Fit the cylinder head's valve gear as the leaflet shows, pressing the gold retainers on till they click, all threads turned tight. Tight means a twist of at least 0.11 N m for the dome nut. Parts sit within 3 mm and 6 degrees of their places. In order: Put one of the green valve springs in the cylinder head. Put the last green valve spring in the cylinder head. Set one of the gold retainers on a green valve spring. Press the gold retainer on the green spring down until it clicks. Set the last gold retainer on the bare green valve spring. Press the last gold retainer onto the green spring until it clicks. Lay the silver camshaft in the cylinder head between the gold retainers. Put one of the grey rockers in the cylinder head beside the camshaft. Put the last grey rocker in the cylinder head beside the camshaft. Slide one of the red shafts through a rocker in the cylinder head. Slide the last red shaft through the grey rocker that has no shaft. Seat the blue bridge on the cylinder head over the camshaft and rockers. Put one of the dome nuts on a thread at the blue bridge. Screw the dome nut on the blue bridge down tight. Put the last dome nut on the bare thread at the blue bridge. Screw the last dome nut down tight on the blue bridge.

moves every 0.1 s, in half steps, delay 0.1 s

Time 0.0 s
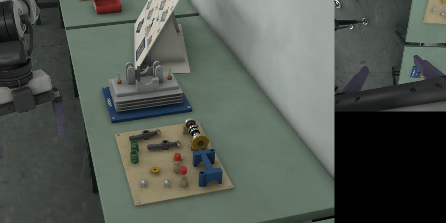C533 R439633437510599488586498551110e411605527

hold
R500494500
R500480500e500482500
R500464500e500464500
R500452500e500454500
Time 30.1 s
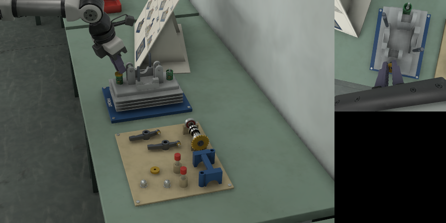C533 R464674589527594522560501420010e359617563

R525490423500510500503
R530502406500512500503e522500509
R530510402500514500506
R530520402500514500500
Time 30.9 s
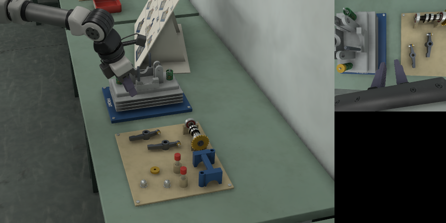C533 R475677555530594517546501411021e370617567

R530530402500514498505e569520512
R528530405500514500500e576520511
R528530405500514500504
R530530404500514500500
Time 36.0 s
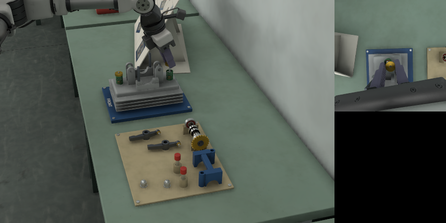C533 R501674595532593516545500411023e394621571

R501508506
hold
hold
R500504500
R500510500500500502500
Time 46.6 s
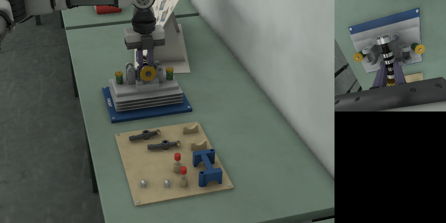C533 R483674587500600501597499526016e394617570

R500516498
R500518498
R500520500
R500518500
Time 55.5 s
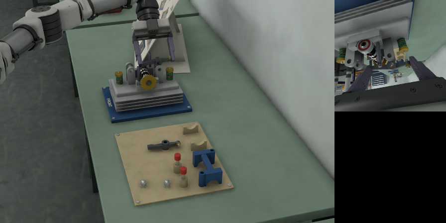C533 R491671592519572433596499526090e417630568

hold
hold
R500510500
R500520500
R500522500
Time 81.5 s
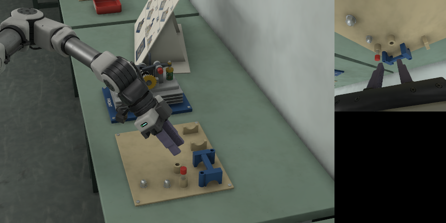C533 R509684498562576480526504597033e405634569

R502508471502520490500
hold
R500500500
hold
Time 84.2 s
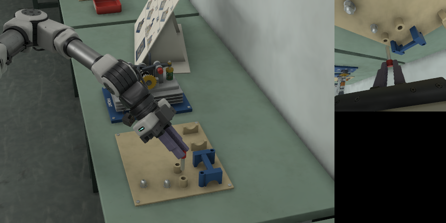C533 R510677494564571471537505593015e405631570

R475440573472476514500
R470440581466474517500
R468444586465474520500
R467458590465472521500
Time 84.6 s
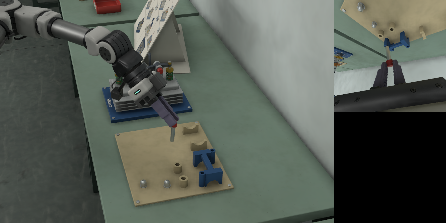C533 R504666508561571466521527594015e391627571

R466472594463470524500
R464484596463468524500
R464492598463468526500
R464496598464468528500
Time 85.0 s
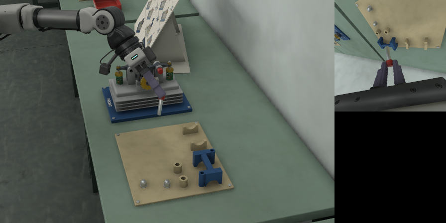C533 R495660531557571460489556582015e373629568

R464496598464468530500
R464496598464468530500
R465494600466468529500
R465496600466468529500
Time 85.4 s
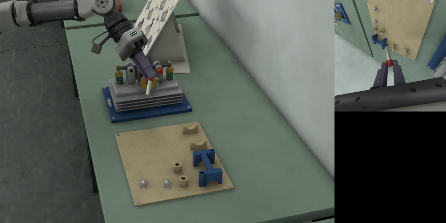C533 R488659550553571454462569562015e369629567

R465496600466468529500
R464496598468468531500
R464494598469468533500
R465494600469468535500
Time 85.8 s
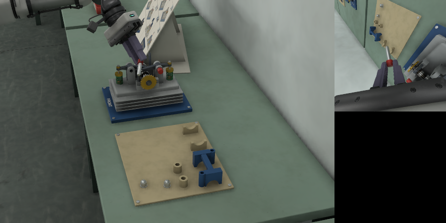C533 R479658574549570448432568527015e369625567

R465496600469470535500
R465496600471470535500
R464498598471468535500
R466512594471470535500
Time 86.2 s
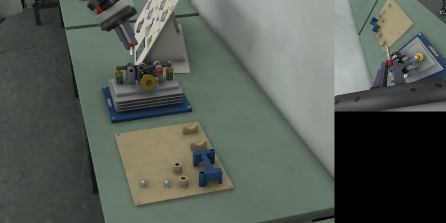C533 R471656596545569443414551494015e378620569

R470534585474474530500
R481566560483482521500
R490586530492490511500
R497578509
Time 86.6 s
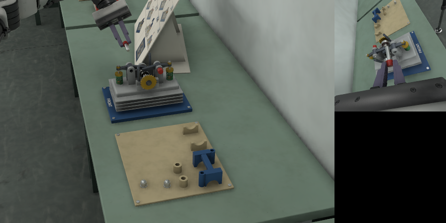C533 R466668609543567439410535475015e390625571

R500554502
R500528500
hold
hold
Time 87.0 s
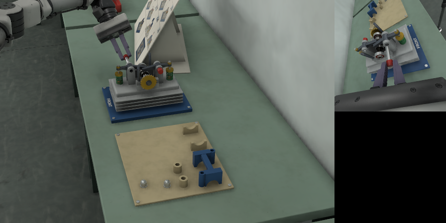C533 R466675609542567439410535475015e391629571

hold
R501500496
R502498490498502500500
R502498490
R502500490
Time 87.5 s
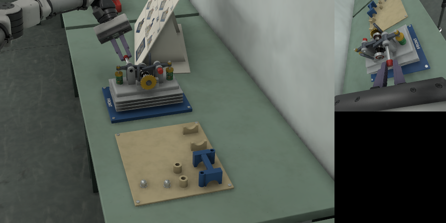C533 R466675608542567439409535476015e390629571

R501500492
R501500492
hold
hold
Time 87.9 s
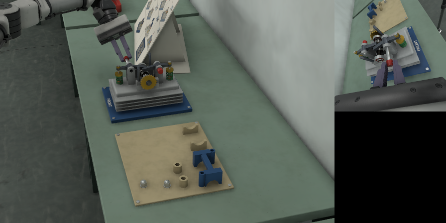C533 R466675606542567438409534476015e388629570

hold
R503500491
R505498481
R507498477
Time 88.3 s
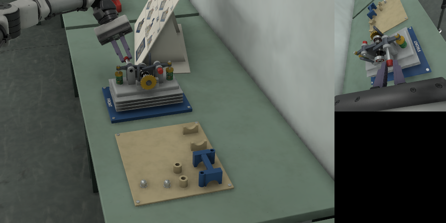C533 R467675606542567438409534476015e388629570

R504498475
R507500477
R505500481
R504500485
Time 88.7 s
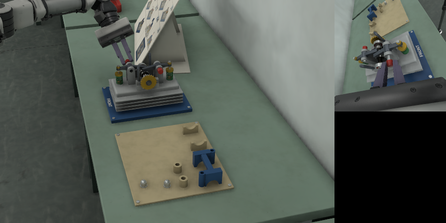C533 R468675600542567438409534476015e383629570

R502500488
R501500494
R502500498
hold
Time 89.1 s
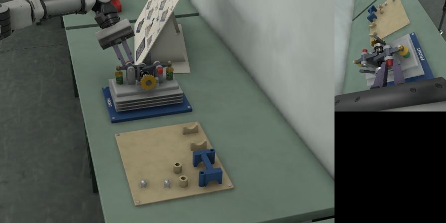C533 R469675598542567438409534476015e382629570

hold
R500500498500500500511
hold
hold
hold
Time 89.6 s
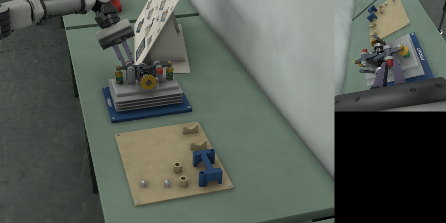C533 R469675598542567438409534476017e382629570

R500500500
hold
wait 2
R497484507
R494468511
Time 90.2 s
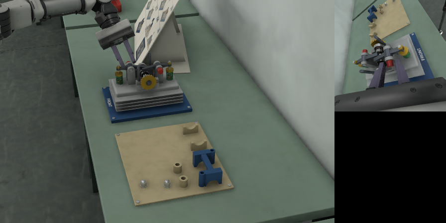C533 R469674598542567438409534476026e382628570

R497450505502500498500
R503440493506502497500
R513430478511508494500
R524426460517512491528
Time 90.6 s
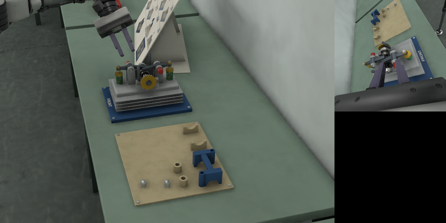C533 R469664598542568440410536478026e381624570

R535452436525516488500
R543484421530520485540
R548510414532522483540
R550520414534524485540
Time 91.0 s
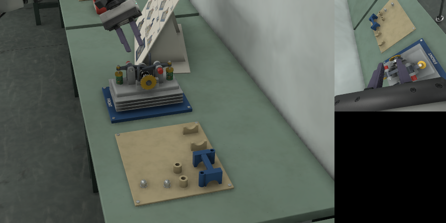C533 R477656584541575448412547498038e376616569

R550524414534524485540
R550524414534524487540
R550524414533524489534
R550524414533526489500
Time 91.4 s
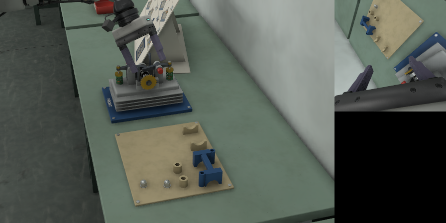C533 R488661565540583461419552527096e376614568

R548524414533526491500
R548522414533528493500
R548522414533528493500
R550522414533528493500
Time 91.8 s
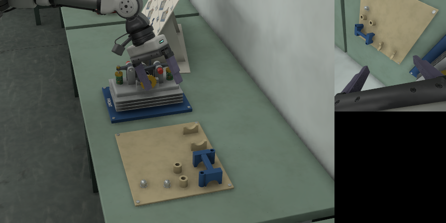C533 R499666546539589475430546555108e385608569

R548522416532526495500
R548522416532528497500
R546528416532528499500e600472481
R546534416530528499500
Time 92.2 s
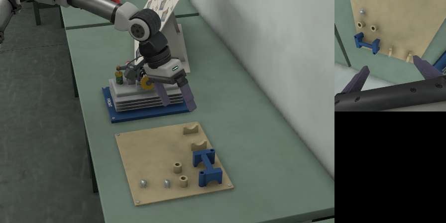C533 R510671528537592489445531578108e403600566

R545542420529528502500
R543550425529526502500
R540554429527524504500
R535552434525522504500
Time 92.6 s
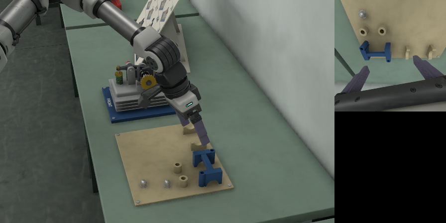C533 R521683509534594503464510593108e432597557

R529542449519518503500
R519528465512512500500
R510514484506506499500
hold
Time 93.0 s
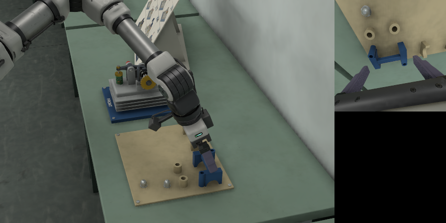C533 R525689501534594510473500596108e443599551

R500500500
R500498500500500500500
R500502500
R502510500
R502520502
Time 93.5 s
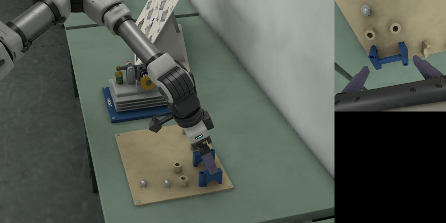C533 R526690501534594510474499596108e444600551

R502522502
R504520501
R504516501
R502514500
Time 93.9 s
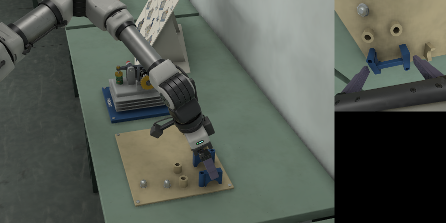C533 R526694502534594510474499596108e445602551

hold
R500502500
R500500500500500500460
R500500500500500500460
R500500500500500500460
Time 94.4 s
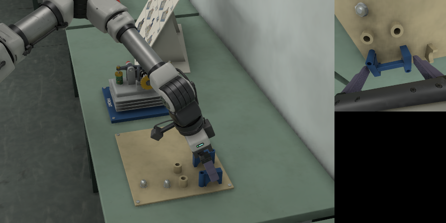C533 R526695502534594510474499596108e446604551

R500500500500500500460
R500500500500500500490
R500500500500500500490
R500500500500500500490
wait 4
R500482500
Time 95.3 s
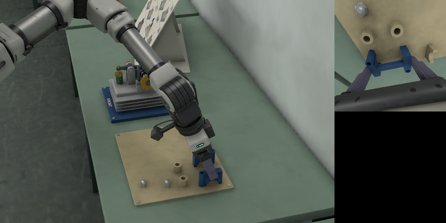C533 R526695502534594510473499596094e446604551

R499464504
R489454522
R478452544
R468448568e427490541
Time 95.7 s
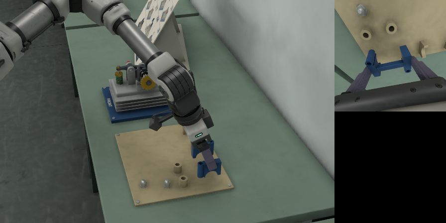C533 R525688505534594510474499596094e443600552

R460446583e412496548
R457452591e405492543
R457456591e407508538
R455460594e404514535
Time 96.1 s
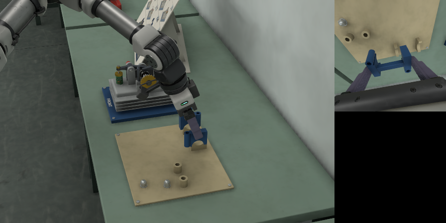C533 R515676525534594510474499596094e420598562

R454464596
R454466596
R456466596
R456466596
